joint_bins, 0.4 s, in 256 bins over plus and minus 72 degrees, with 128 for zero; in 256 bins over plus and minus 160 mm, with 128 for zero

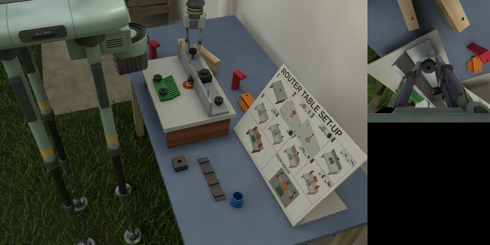R joints -94 101 68 128 57 97 -104, 512 117 184, -8 -17 -98, 90 -43 0, 31. Torso joints 612. Base. Camera 89 -1094 1030, 21 67 -71, 95 -30 1

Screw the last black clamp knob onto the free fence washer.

128 127 129 129 129 127 128 45 128 128 128 128
